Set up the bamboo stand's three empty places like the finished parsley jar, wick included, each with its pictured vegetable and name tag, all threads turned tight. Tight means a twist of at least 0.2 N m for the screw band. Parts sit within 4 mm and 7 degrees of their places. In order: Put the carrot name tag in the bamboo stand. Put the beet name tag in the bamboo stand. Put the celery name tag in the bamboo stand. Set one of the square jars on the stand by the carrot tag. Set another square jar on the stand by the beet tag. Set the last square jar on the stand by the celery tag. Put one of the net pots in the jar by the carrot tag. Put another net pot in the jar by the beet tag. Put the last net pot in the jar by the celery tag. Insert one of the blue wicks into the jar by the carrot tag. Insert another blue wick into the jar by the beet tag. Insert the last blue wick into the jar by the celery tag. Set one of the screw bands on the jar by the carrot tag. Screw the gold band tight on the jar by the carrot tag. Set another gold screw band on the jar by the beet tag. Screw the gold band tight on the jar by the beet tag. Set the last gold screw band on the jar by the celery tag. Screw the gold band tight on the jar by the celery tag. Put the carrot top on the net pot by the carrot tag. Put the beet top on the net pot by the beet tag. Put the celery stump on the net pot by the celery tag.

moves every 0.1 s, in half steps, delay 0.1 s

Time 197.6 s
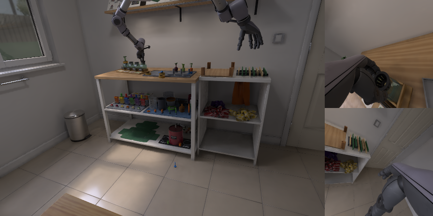C522 R622521515500600500589500546096t515488623i526605624m505606625r484606622l460602603e541433465 L445560744500600500530500405044t515483624i523425625m505422626r488458560l473461554e410461672

Lt500504500i500496500m500499499r500501504l500501504
L500500500t500505500i500495500m500500499r500501503l500501504
Lt500505500m500499500r500501502
Lt500502500
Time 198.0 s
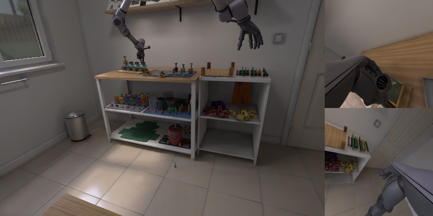C522 R622521515500600500589500546096t515488623i526605624m505606625r484606622l460602603e541432465 L446560744500600500530500405052t515487624i523420625m505418625r489459565l473462558e410461672

hold
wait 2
L500484500
L502470499
L508466494499504503500
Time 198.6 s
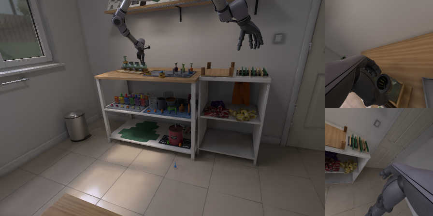C522 R622521515500600500589500546096t515488623i526605624m505606625r484606622l460602603e541432465 L446559744500600500530500405056t515489624i524418625m505417625r489460566l473462559e410460672

L521474485498510505500t500498500i500502500m500502500
L541488470496522511500t500494500i500505500m500505500
L559500457496532515500m500505500
L580516441498540519500t500495500i500505500m500505500
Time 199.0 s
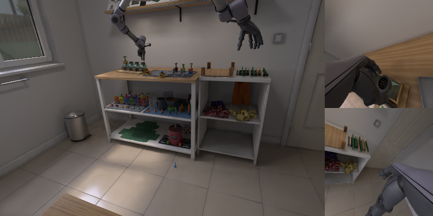C522 R622522515500600500589500546096t515488623i526605624m505606625r484606622l460602603e541433466 L451554739495600499519500402049t515485624i523421625m505421626r489460566l473462559e408459671

L594530432500546522500t500496500i500505500m500505500
L602540423501552524500t500496500m500505500
L603544421502554526500t500499500i500501500m500501500
L605546420504556525500t500495499i500502500m500503499r500500499l500500499
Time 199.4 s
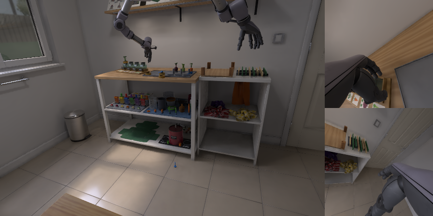C522 R622521515500600500589500546096t515488623i526605624m505606625r484606622l460602603e541433466 L470560725479598504486501401038t515480624i523427625m505427625r489460566l473462559e421475653

L607546419508556525500t500499500i500501500m500501500r500500501l500500501
L598544423509552522500t500497500i500501500m500503500r500499500l500500499
L589542428510548520500t500501500m500500501r500500501l500500501
L567532446509536513500t500501500m500499500
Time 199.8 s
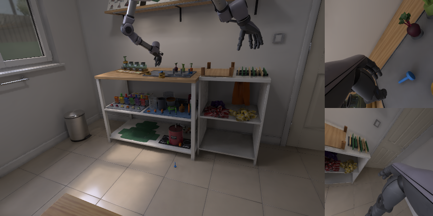C522 R622521515500600500589500546096t515488623i526605624m505606625r484606622l460602603e541433465 L491569709466592520450500414034t515478624i523428625m505429625r489460566l473462559e439484637

L544522462506524508500m500499500
L519512484502512504500
L505504497
hold
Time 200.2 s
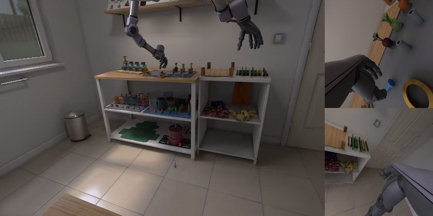C522 R622521515500600500589500546096t515488623i526605624m505606625r484606622l460602603e541433466 L499572703464589529437500422036t515479624i523428625m505428625r489460566l473462560e443485633

hold
hold
hold
hold
L498520501
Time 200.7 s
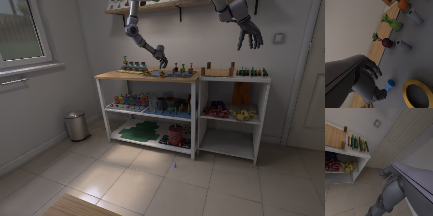C522 R622521515500600500589500546096t515488623i526605624m505606625r484606622l460602603e541432465 L499572703464589529437500423036t515479624i523428625m505428625r489460566l473462560e443485633

L497540504
L499548503
L498544501
L500528500
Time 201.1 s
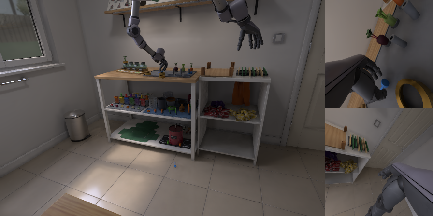C522 R622521515500600500589500546096t515488623i526605624m505606625r484606622l460602603e541432465 L499580704464589529437500423036t515479624i523428625m505428625r489460566l473462560e446486636

hold
L500500500
Lt500499500i500501500m500502500
Lt500496500i500504500m500505500
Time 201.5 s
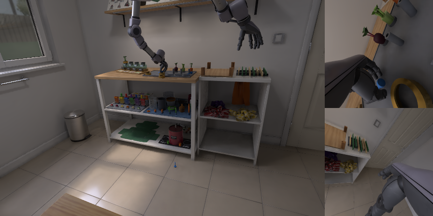C522 R622521515500600500589500546096t515488623i526605624m505606625r484606622l460602603e541433465 L498582704464589529437500423036t515479624i523428625m505428625r489460566l473462560e448487638

Lm500505500
Lt500496500i500504500m500505500
Lt500497500i500504500m500505500
Lt500497500i500504500m500505500
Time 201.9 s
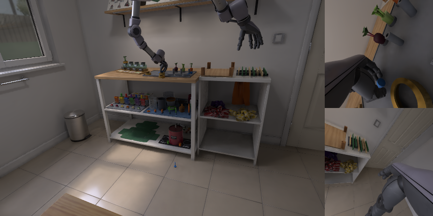C522 R622521515500600500589500546096t515488623i526605624m505606625r484606622l460602603e541432465 L498582704464589529437500423025t515474624i522433625m505435626r489460566l473462560e448487638

Lt500497500i500504500m500506500
Lt500497500i500504500m500506500
Lt500501500i500505500m500501499
Lt500496499i500501499m500501498r500500499l500500499
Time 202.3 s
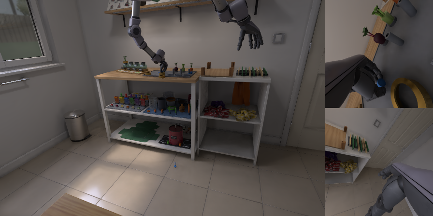C522 R622521515500600500589500546096t515488623i526605624m505606625r484606622l460602603e541432465 L498582704465589529437500423020t515473624i522437626m505440626r489460566l473462560e448487638

Lt501492498i500501499m500502498r500500497l500500497
Lm500502500
Lt501495499r500500497l500500497
Lt500497500i500503500r500500497l500500498
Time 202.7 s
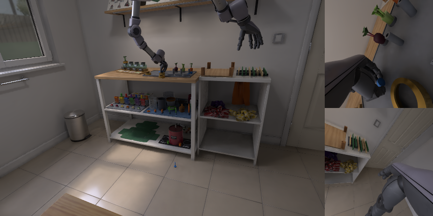C522 R622521515500600500589500546096t515488623i526605624m505606625r484606622l460602603e541432465 L498582704464589529437500423018t515471624i522436625m505440625r489460564l473462557e448487638

Li500504499l500499498
Lt500496499r500499498
hold
L501498502
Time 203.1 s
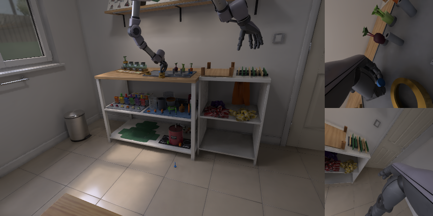C522 R622521515500600500589500546096t515488623i526605624m505606625r484606622l460602603e541432465 L498582704464589529437500423018t514471624i522436625m505441625r489459561l473461555e448487638

L502484504499502498500
L501470511498504496500
L502470526495508494500t501495499i500504499l500500499
L507476546493514490500
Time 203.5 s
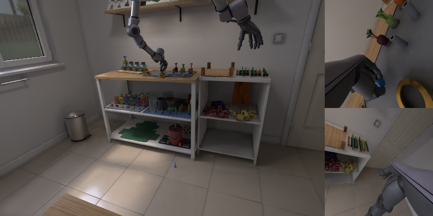C522 R622521515500600500589500546096t515488623i526605624m505606625r484606622l460602603e541432465 L499578706468590528434500424018t514471624i522436625m505441625r488459560l473461555e445486638

L513476574487522487500
L515472596480530483500
L513470597479532481500
L507472580481532485500t502494499m500502499r500499499
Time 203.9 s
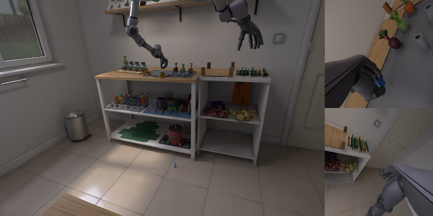C522 R622521515500600500589500546096t515488623i526605624m505606625r484606622l460602603e541432465 L502574721481595523423500436017t514471624i522436625m505441625r488459560l473461554e441485648

L503478563483530488500t502493498i500505499r500499498
L501478560481532489500l500499499
L495476556482534491500t501493499m500502500
L490478550480536492500r500500499l500499499
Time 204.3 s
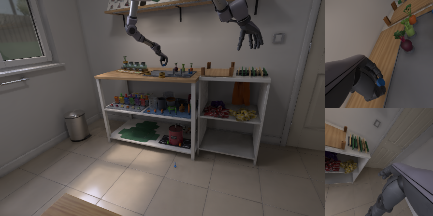C522 R622521515500600500589500546096t515488623i526605624m505606625r484606622l460602603e541432465 L503569735493599513411500455017t515470624i522436625m505441625r488458559l473461553e437480665

L481476543479542495500l500500499
L473472536480548497500
L458470523479554497500
L448468513478562500500
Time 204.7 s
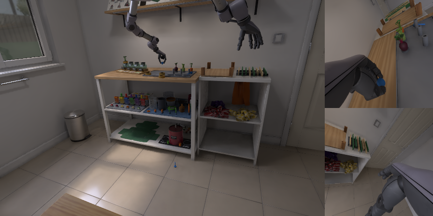C522 R622521515500600500589500546096t515488623i526605624m505606625r484606622l460602603e541432465 L497563743498600500401498490017t515471624i522436625m505442625r488458558l472461552e435468689

L434464502480570501500
L420464489481578503500
L410468481483580506500
L405470476483584511500
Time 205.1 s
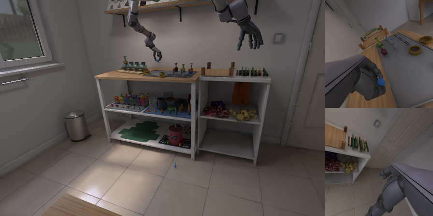C522 R622521515500600500589500546096t515488623i526605624m505606625r484606622l460602603e541432465 L482555742494599491409498541017t515471624i522436625m505442625r488458558l472461552e438461700

L400470475485586514500
L399472473488586515500
L401474481488584517500
L404476488490586521500
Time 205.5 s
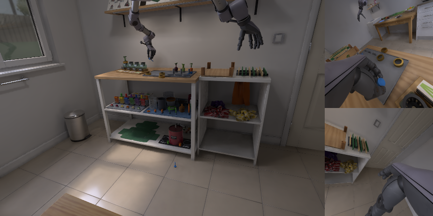C522 R622521515500600500589500546096t515488623i526605624m505606625r484606622l460602603e541432465 L464550738481598491442497582017t515471624i522436625m505442625r488458558l472461552e440459702

L408476495491586522500
L408478500495586525500
L412484508497584526500
L418490519503582528500
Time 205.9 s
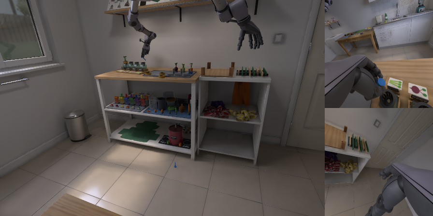C522 R622521515500600500589500546096t515488623i526605624m505606625r484606622l460602603e541432465 L443544739464593506508497600017t515471624i522436625m505442625r488458558l472461552e437461698

L424496532507582528500
L429500541510582529500
L428500548515584530500
L430500549521582528500
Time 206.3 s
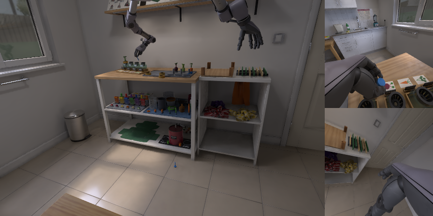C522 R622521515500600500589500546096t515488623i526605624m505606625r484606622l460602603e541432465 L429543747459586530556498583017t515471624i522436625m505442625r488458558l472461552e433465692

L431502555525582523500
L431502564528582520500
L435504567530580516500
L438502567531578513500
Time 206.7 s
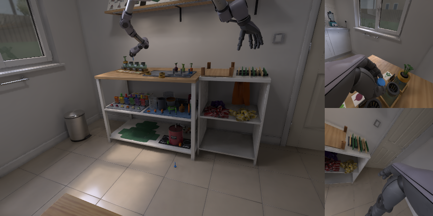C522 R622521515500600500589500546096t515488623i526605624m505606625r484606622l460602603e541432465 L416543762474572564592499539017t515471624i522436625m505442625r488458558l472461552e423465683

L448504553526564507500
L463504537520548503500
L478504518512528501500
L488504504504514500500t500493498i500506499m500501500
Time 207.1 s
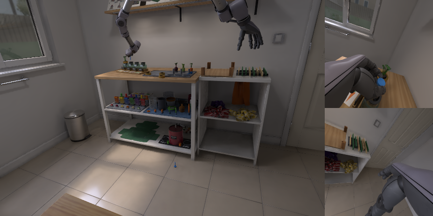C522 R622521515500600500589500546096t515488623i526605624m505606625r484606622l460602603e541432465 L408543773501559581600500498017t515471624i522436625m505442625r488458558l472461552e416462678

Lt500494498m500499500
Lt500495499i500505499l500500501
Lm500501500r500500501
hold
